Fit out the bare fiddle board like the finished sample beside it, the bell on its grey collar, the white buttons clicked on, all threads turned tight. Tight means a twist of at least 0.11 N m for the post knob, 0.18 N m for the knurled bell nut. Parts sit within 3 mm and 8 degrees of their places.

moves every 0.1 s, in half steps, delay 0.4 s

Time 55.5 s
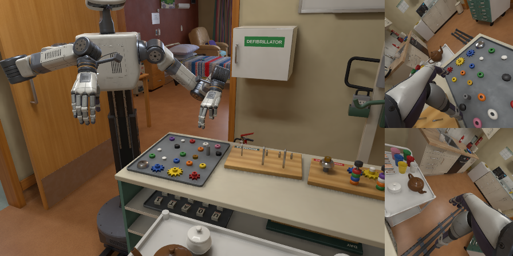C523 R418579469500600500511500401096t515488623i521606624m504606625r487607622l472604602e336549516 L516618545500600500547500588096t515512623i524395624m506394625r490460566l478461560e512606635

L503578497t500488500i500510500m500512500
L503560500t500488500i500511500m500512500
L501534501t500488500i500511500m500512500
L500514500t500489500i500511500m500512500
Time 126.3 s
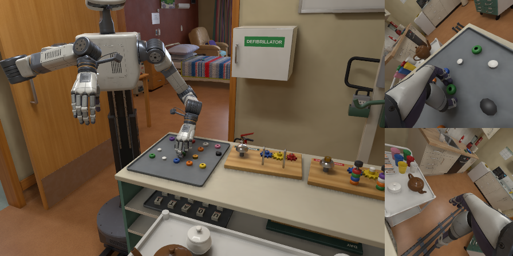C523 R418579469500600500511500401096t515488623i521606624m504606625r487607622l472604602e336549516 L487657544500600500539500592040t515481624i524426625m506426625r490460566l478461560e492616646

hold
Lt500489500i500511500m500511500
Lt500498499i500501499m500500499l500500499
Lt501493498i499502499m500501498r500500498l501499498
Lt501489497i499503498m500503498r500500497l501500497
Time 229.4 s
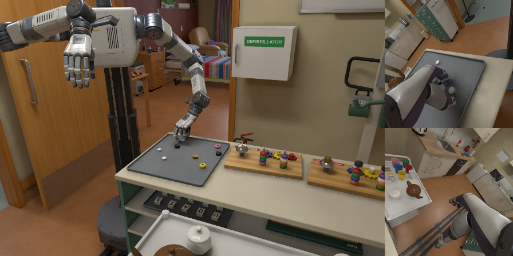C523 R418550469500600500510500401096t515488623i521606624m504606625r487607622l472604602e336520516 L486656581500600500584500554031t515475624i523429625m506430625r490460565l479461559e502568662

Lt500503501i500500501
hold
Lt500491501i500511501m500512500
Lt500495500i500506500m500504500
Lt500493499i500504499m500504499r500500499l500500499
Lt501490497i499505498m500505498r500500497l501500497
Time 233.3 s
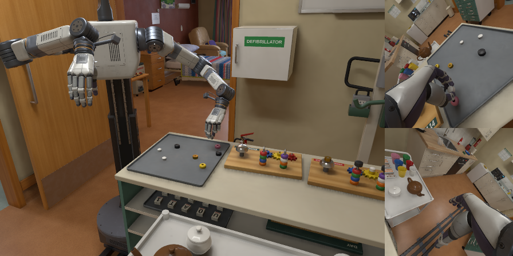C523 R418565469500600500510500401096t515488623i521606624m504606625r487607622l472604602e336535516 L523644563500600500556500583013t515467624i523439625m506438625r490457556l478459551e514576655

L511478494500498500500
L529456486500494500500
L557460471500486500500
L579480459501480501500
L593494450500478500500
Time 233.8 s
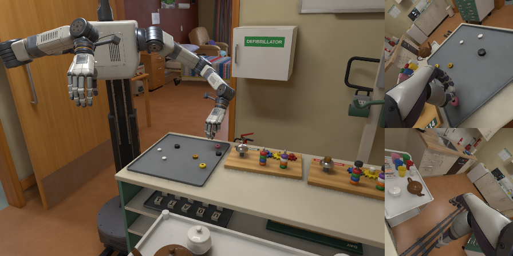C523 R418565469500600500511500401096t515488623i521606624m504606625r487607622l472604602e336535516 L523644563500600500556500583013t515467624i523439625m506438625r490457556l478459551e514576655

L596496450501478499500
L594496451501476499500
L594494451500476500500
L593496453499478499500e529490434
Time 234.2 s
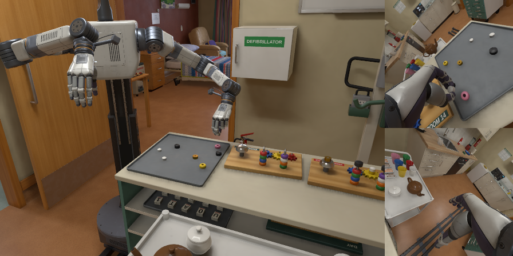C523 R417565469500600500510500401096t515488623i521606624m504606625r487607622l472604602e336535516 L533637558500600500549500587013t515467624i523439625m506438625r490457556l478459551e518574651

L594496451499478499500
L596496450500478497500
L593498450501478499500i500503499m500505497l500499500
L587506453501478499500
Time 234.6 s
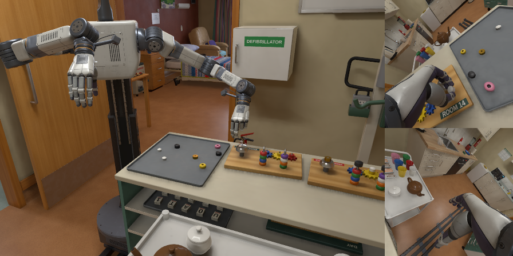C523 R418565469500600500510500401096t515488623i521606624m504606625r487607622l472604602e336535516 L552636547499600500534500594013t515467624i523439625m506438625r490457556l478459551e524574638

L579518459499480499500
L553534473499486499500
L522546485
L504538496
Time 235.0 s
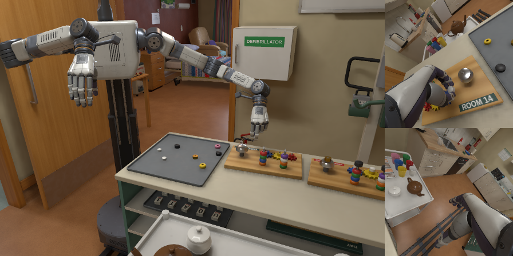C523 R418565469500600500510500401096t515488623i521606624m504606625r487607622l472604602e336535516 L572636537499600500519500598013t515467624i523439625m506438625r490457556l478459551e529572622

L499518499
L499504501
L499502501
hold
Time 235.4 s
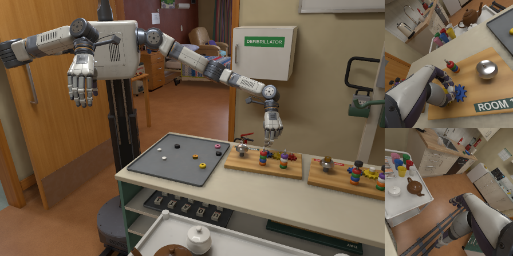C523 R418565469500600500510500401096t515488623i521606624m504606625r487607622l472604602e336535516 L583641531499600500509500600013t515467624i524439625m506439624r490457556l478458551e528574605

L500502500
hold
hold
hold
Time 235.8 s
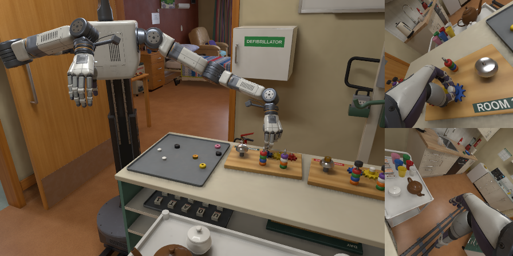C523 R418565469500600500511500401096t515488623i521606624m504606625r487607622l472604602e336535516 L583644532500600500509500600013t515467624i524439625m506439624r490457556l478458551e528575604

L500502500
L501506499
L501508499
L500508500
L500508500
L500510500
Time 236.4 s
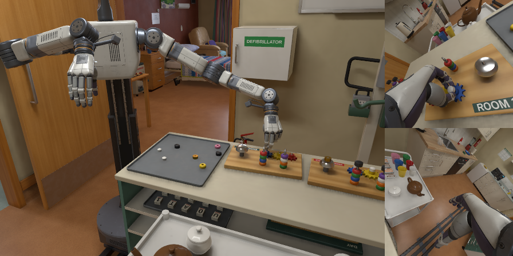C523 R418565469500600500511500401096t515488623i521606624m504606625r487607622l472604602e336535516 L583644532500600500509500600013t515467624i524439625m506439624r490457556l478458551e528575604

L500510500
L500508500
L500504500
hold
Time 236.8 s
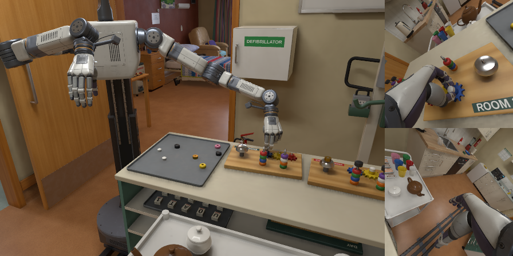C523 R418565469500600500510500401096t515488623i521606624m504606625r487607622l472604602e336535516 L583646531500600500509500600013t515467624i524439625m506439624r490457556l478458551e527576603

hold
Lt500496499i500501500m500502500
Lt501500500i500501500m500501500
Lt500502500i500498500m500498500
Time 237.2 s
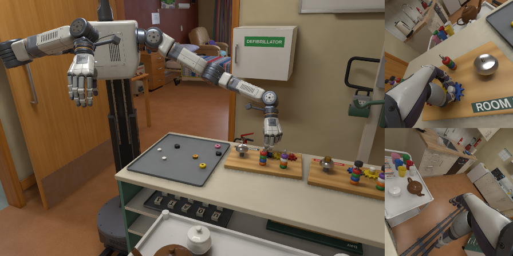C523 R418565469500600500510500401096t515488623i521606624m504606625r487607622l472604602e336535516 L583647531500600500509500600013t515467624i524439625m506439624r490457556l478458551e527576601

Lt500504500i500496500m500496500
hold
Lm500498500
Lt500502500r500500503l500500503
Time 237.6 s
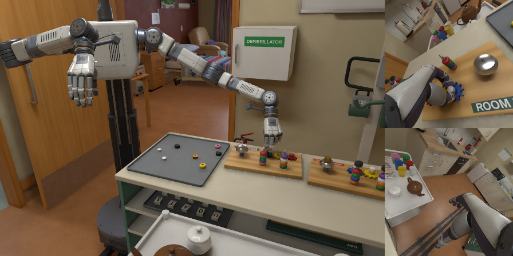C523 R418565469500600500511500401096t515488623i521606624m504606625r487607622l472604602e336535516 L583647531500600500509500600014t515467624i524439625m506438625r490457556l478458551e527576601

Li500499500r500501504l501502505
Lm500499500r500502507l501503505
L500498500r500501504l501502504
L500492500r500500503l500500503
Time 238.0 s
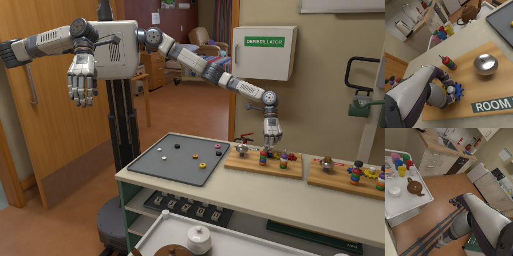C523 R418565469500600500511500401096t515488623i521606624m504606625r487607622l472604602e336535516 L583647531500600500509500600021t515471624i524435625m506435625r490457556l478458551e527576601

L500486500r500500502l500500502
L500482497r500500502l500500502
L500480494
L500484494r500501501
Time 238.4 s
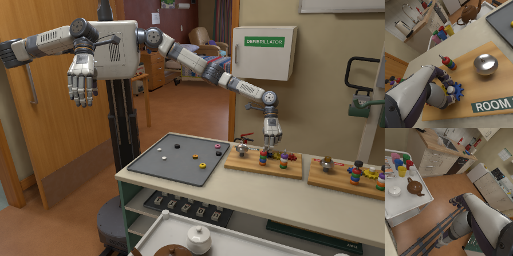C523 R418565469500600500511500401096t515488623i521606624m504606625r487607622l472604602e336535516 L583647531500600500509500600023t515472624i524434625m507434625r490459562l479461556e527576602

Lr500501501
hold
Lr500500501
Lr500500501
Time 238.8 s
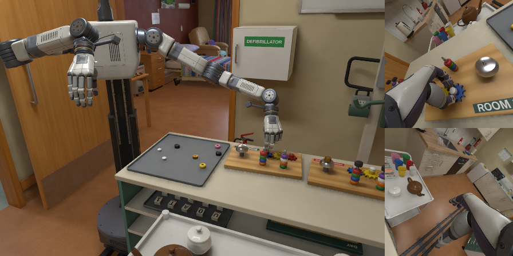C523 R418565469500600500511500401096t515488623i521606624m504606625r487607622l472604602e336535516 L583644531500600500509500600023t515472624i524434625m507434625r490459564l478461559e527575603

Lt500496500i500505500m500504500
hold
Lt500496500i500505500
Lt500496500i500505500m500504500
Li500505500m500504500
Lt500496500i500505500m500504500
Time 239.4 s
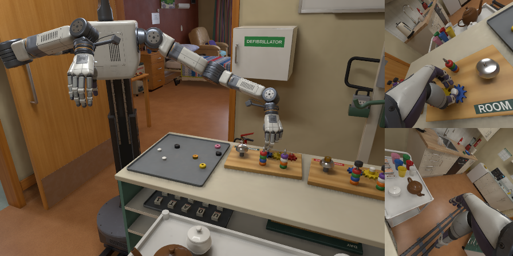C523 R418565469500600500511500401096t515488623i521606624m504606625r487607622l472604602e336535516 L583643531500600500509500600022t515472624i524435625m507434625r490460566l478461559e528575603

Lt500496500i499505500m500504500
Lt500496500i499505500m500504500
Lt500496500i500505500m500504500
Lt500496500m500504500
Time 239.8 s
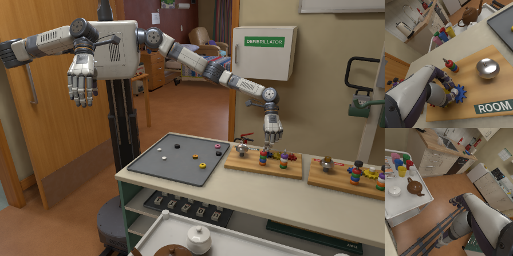C523 R418565469500600500511500401096t515488623i521606624m504606625r487607622l472604602e336535516 L583643531500600500509500600011t515467624i524442625m507440625r490460566l478461559e528575603

L500502500t500496500m500504500
L500506500t500496500m500504500
L500512500t500493498i499504499m499503499r500500499
L500516500t502482493i497510496m499508496r500500497l501500498
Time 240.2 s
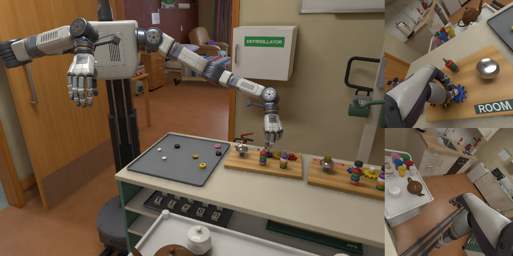C523 R418565469500600500511500401096t515488623i521606624m504606625r487607622l472604602e336535516 L583643531500600500509500600001t515462624i524447626m507444625r490460566l478461559e528575603

L500520500t502481492i496512495
L499526499t501488495i498508497m500504498r500500497l501500497
L500530497t500494498i499504499m500500499r500500497
L500532497m500500499r500499498
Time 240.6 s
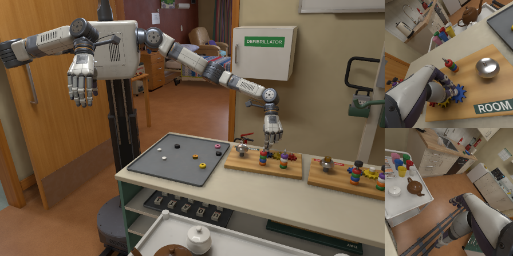C523 R418565469500600500511500401096t515488623i521606624m504606625r487607622l472604602e336535516 L583643531500600500509500600000t516459625i524449626m506449625r490460566l478461559e527575603

Lm500501500r500499500
Lt501493498m500500501
L500528497
Ll500500501
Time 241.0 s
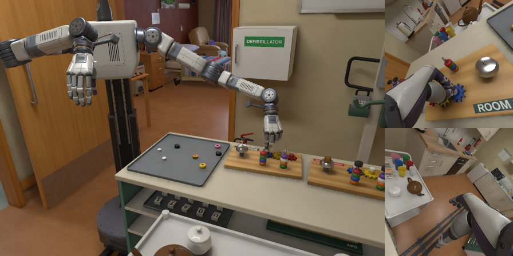C523 R417564470500600500511500401096t515488623i521606624m504606625r487607622l472604602e336535516 L583644531500600499509501600000t515458624i524451625m506451624r490460562l479461556e527575601

L500532497i499503499
L500540497
L500550497
L500558497
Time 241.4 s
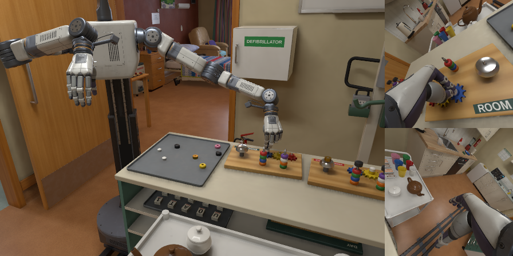C523 R417565470501600500511500401096t515488623i521606624m504606625r487607622l472604602e336535516 L583644531501600500509500600000t515460624i523452625m506451623r490459562l479461556e527576601

L500562497
hold
L500552497
L501534499
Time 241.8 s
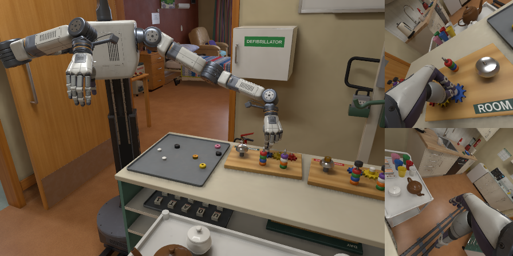C523 R416564470501600500511499401096t515488623i521606624m504606625r487607622l472604602e336535516 L583644531501600499509501600000t515460624i523452625m506451623r490459562l479461557e527575599

L500516497
L499498499
L499490499
hold
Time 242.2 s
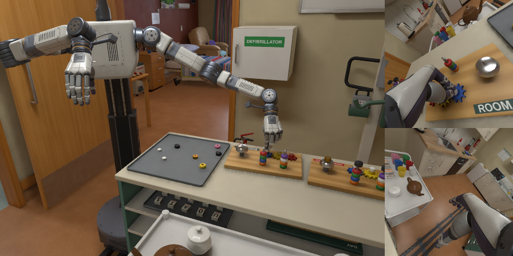C523 R415564470501600499511499401096t515488623i521606624m504606625r487607622l472604602e336535516 L583644531501600499509500600000t515460624i523452625m506451623r490459562l479461557e527575598

Lt501492497i499502499m500502499
Lt501491497i499503499l500500499
Lt501490496i499504498m500503498r500500499
Lt501489496i499504498
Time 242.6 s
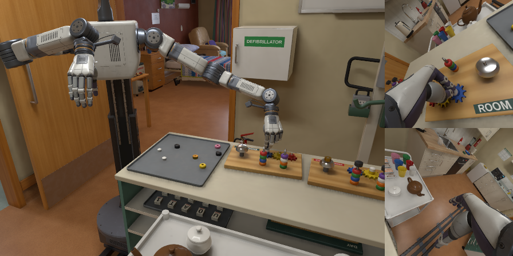C523 R418565469500600500510500401096t515488623i521606624m504606625r487607622l472604602e336535516 L583644530500600501509499600000t515459624i524452625m506450624r490459562l479461557e527576603

Lt502488496m500504498
Lt501492497i498504498m500503499r500500497l501499498
L501500501t500498499i499501499m500500501
Lt500498499m499500500l500499498
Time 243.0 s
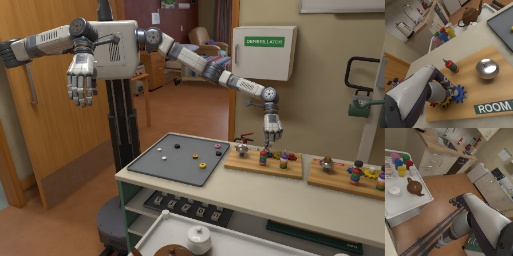C523 R417565469500600500510500401096t515488623i521606624m504606625r487607622l472604602e336535516 L583643531500600500509500600000t515458624i524451625m506450624r490459562l479460556e527575603

L500502500i500501500m499500500r499500500
Ll500500501
hold
Li499502499r500500501
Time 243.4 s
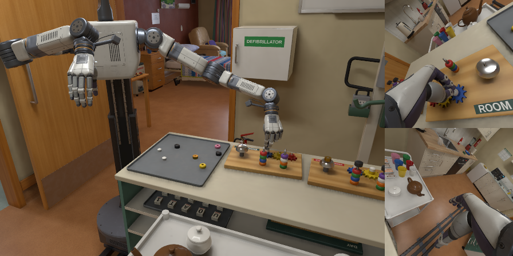C523 R418565469500600500511500401096t515488623i521606624m504606625r487607622l472604602e336535516 L583643531500600500509500600000t515457624i524450625m507449625r490459560l479460554e527575603

L500500503t500502500i500498500m501497500r500500502l500500501
L500500506t500510501i500491501m501489501l501502503
Lt500515501i501487501m500485501r500500502
Lt500514501i500483501m500487501r500500502l501501504
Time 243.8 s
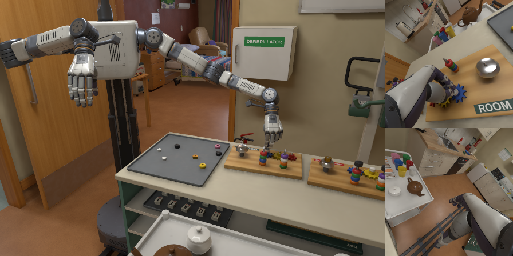C523 R418565469500600500511500401096t515488623i521606624m504606625r487607622l472604602e336535516 L583643531500600500509500600000t515458624i524449626m506449625r490459560l478460554e527575603

L501504501i499490499m500493500r500500502l500500502
L500508500i499496499r500500502
L500514500r500500502l500500501
L499520499
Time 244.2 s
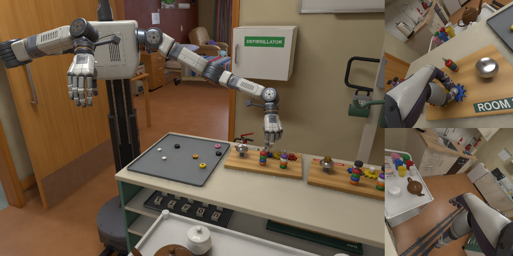C523 R418565469500600500511500401096t515488623i521606624m504606625r487607622l472604602e336535516 L583643531500600500509500600015t515468625i524440626m506437625r490459562l479461557e528575604

L500518500
L500514500r500501501
hold
hold
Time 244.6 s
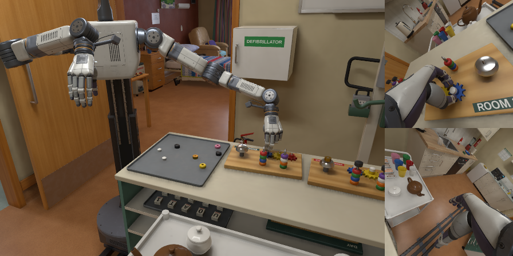C523 R418565469500600500510500401096t515488623i521606624m504606625r487607622l472604602e336535516 L584645531500600500509500600026t515474625i524433625m507433625r490459565l479461559e527576603

hold
hold
hold
hold
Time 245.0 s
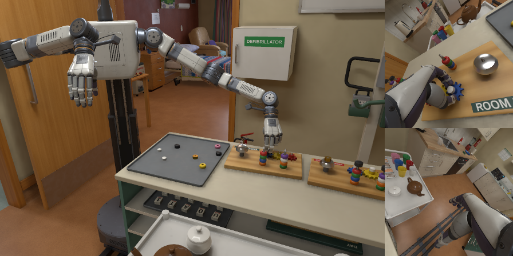C523 R418565469500600500511500401096t515488623i521606624m504606625r487607622l472604602e336535516 L583647531500600500509500600026t515474625i524433625m507433625r490460566l479461560e526577601

L500498500
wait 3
Lt500493500i500505500m500505500
hold
Li500505500m500505500
Lt500494500i500506500m500505500
Lt500499500i500506500m500501500
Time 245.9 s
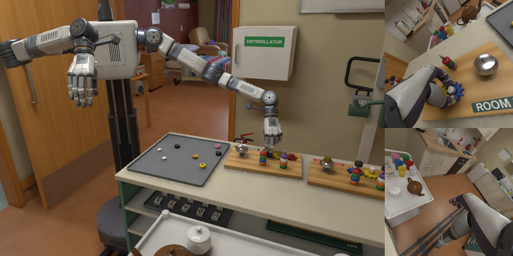C523 R418565469500600500511500401096t515488623i521606624m504606625r487607622l472604602e336535516 L583647531500600500509500600026t515474625i524433625m507433625r490460566l479461560e527576601

Lt500497499i500501499m500502499
Lt500496498r500500499l500499499
L500498500t500495498r500500498l500499498
L500494500i499501500r500500497
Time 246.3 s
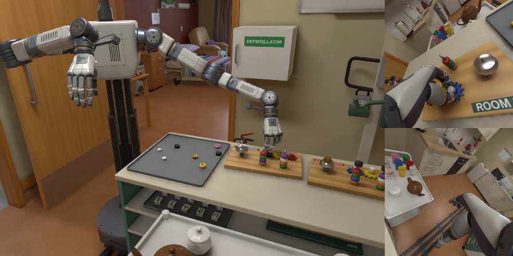C523 R418565469500600500510500401096t515488623i521606624m504606625r487607622l472604602e336535516 L583647531500600500509500600015t515468625i524438626m507438626r490460566l479461560e526576601

L500490500r500499498l501500498
L500486500
L500482500
L499480499
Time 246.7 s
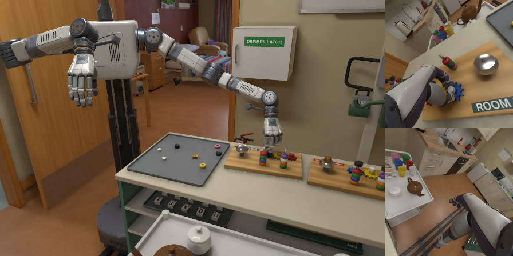C523 R418565469500600500511500401096t515488623i521606624m504606625r487607622l472604602e336535516 L583647531500600500509500600015t515468625i524438625m507438626r490460565l478461559e526576601

L497486500r500500499
L500490500
Lt500499501i501505500m500504500r500501503l500500503
hold
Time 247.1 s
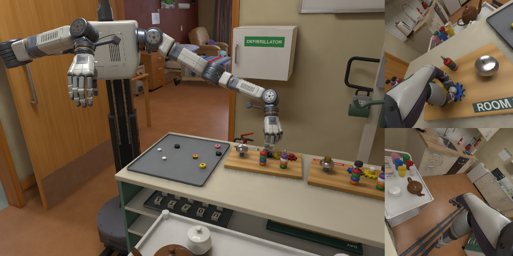C523 R418565469500600500511500401096t515488623i521606624m504606625r487607622l472604602e336535516 L584645531500600500509500600011t515465624i523439626m507439625r490459563l479460557e527576603

Lt500498501i500506500m500504501
Lt500496500i500506500m500505500l500500501
Lt500495500i500506500m500505500
Lt500495500m500505500
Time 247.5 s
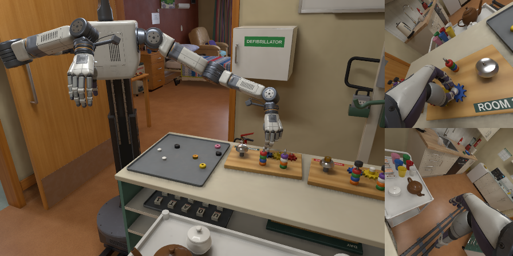C523 R418565469500600500511500401096t515488623i521606624m504606625r487607622l472604602e336535516 L584642531500600500509500600008t515464624i523440626m507440625r490460563l479461557e528575604

Lt500497499i499503499m500502499l500500499
Lt500497499i499503499m500502499r500499499l500500498
L494478500t500500499i500499499m500499499
L486448501t500508500i501491500m500491500l501500500
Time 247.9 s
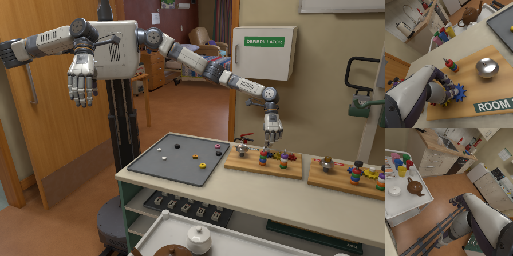C523 R418565469500600500510500401096t515488623i521606624m504606625r487607622l472604602e336535516 L583642531500600500509500600000t515460624i524447626m507447625r490460566l479461560e528575604

L458440502500510500500t500515500i500484500m500488500r500500501
L422460504500524500500t500516501m500484501l500500501
L400486505500532500500t500511500i499489500
L390502504500534500500
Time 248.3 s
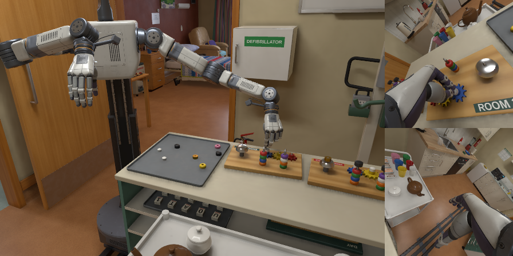C523 R418565469500600500511500401096t515488623i521606624m504606625r487607622l472604602e336535516 L583641531500600500509500600000t515459624i524449626m507448625r490459565l478461558e528575605

L385510503499534501500i500497500
L385512503500534503500
L385512503500534503500e492506526
L387512504500534500500
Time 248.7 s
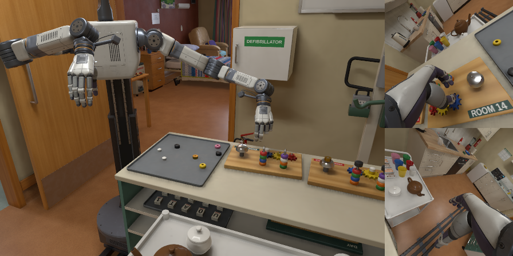C523 R418565469500600500511500401096t515488623i521606624m504606625r487607622l472604602e336535516 L570632532501600500523500597026t515474625i524434626m507432626r490459566l479461559e529573618

L387512504500534500500
L385512503500534500500
L384512501500534503500
L385512503500534503500
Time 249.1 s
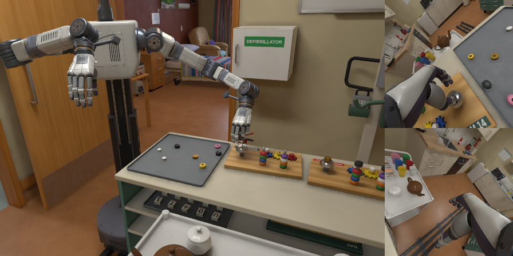C523 R418565469500600500510500401096t515488623i521606624m504606625r487607622l472604602e336535516 L546635532500600500545500589030t515476624i524431625m507430626r490459566l478461559e527575625

L385510503500534503500
L385510503500534500500
L387512504500534500500
L385510503500534500500
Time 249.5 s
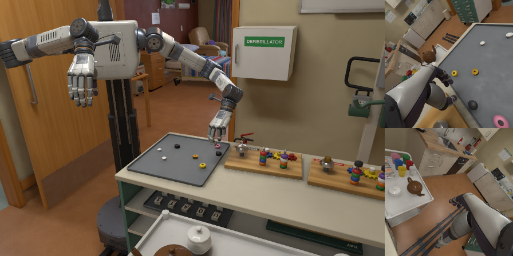C523 R418565469500600500510500401096t515488623i521606624m504606625r487607622l472604602e336535516 L523637533501600500565500576030t515476624i524431625m507430626r490459566l478461559e526577628

L385510503500532503500
L385512503500534503500
L391518503500534500500
L397524502500532500500
